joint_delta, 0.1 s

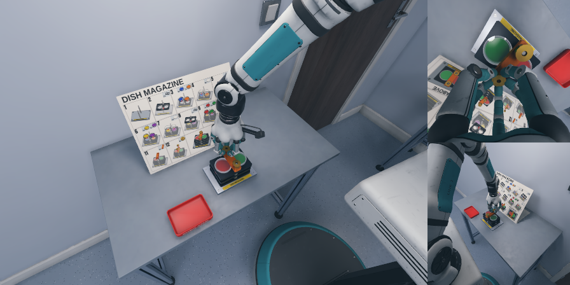R joints -38 44 102 0 34 -42, 483 327 114, 1 0 -100, 18 98 0, 22, tips 0 -18 146, 18 -6 147, 11 15 146, -12 16 146, -17 -6 146. Torso joints 805. Base. Camera 105 537 687, 57 -24 -78, -39 -92 0

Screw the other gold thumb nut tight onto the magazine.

R501502497507505753485t500510495i485507491m492488492r510488492l515502492 B500500500
